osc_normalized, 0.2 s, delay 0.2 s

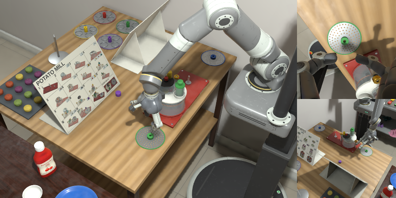R 432 288 124, 4 -3 -100, 87 -49 5, 40, tips 0 -33 158, 30 123 159, 0 30 160, -30 122 160. Camera -149 1188 1373, 38 -58 -72, -84 -55 0

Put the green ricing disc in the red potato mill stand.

[-0.004, -0.002, -0.144, 0.000, 0.000, 0.000, 0.47, 0.000, 0.000, 0.000, 0.000, 0.000, 0.000, 0.000, 0.000, 0.000, 0.000, 0.000, 0.000]
